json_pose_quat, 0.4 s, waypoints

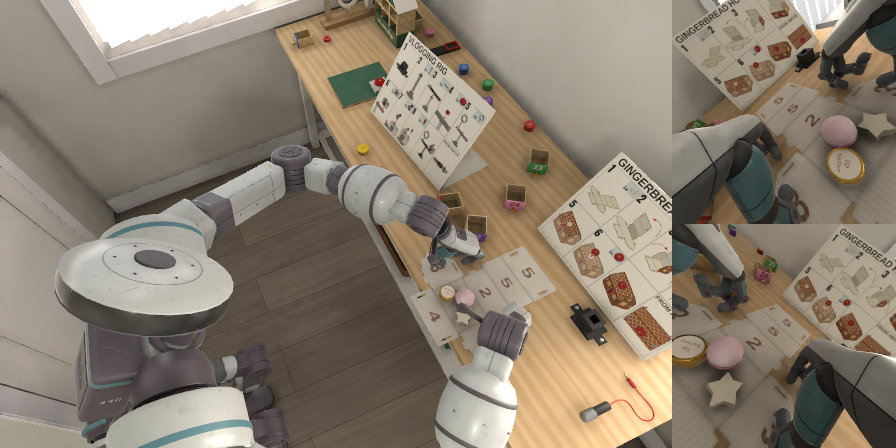R 814 -162 768, -11 -4 -99, 94 31 -12, 27, tips 24 26 133, 24 91 136, 8 54 93. L 803 65 770, -12 3 -99, -96 25 12, 26, tips 24 -26 133, 25 -91 136, 9 -54 93. Base. Camera 392 -378 1915, 11 52 -85, 94 -34 -9
{"right": {"position": [0.814, -0.162, 0.768], "rotation": [0.033, -0.584, -0.810, 0.048], "gripper": 0.027, "thumb": [0.024, 0.026, 0.133], "index": [0.024, 0.091, 0.136], "middle": [0.008, 0.054, 0.093]}, "left": {"position": [0.803, 0.065, 0.770], "rotation": [0.039, 0.612, -0.788, -0.046], "gripper": 0.026, "thumb": [0.024, -0.026, 0.133], "index": [0.025, -0.091, 0.136], "middle": [0.009, -0.054, 0.093]}, "base": [0.000, 0.000, 0.000]}

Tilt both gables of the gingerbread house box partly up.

{"right": {"position": [0.809, -0.175, 0.790], "rotation": [0.029, -0.515, -0.856, 0.033], "gripper": 0.026, "thumb": [0.024, 0.025, 0.133], "index": [0.024, 0.091, 0.135]}, "left": {"position": [0.798, 0.077, 0.791], "rotation": [0.034, 0.547, -0.836, -0.033], "gripper": 0.027, "thumb": [0.024, -0.025, 0.134], "index": [0.025, -0.091, 0.135], "middle": [0.009, -0.055, 0.093]}}
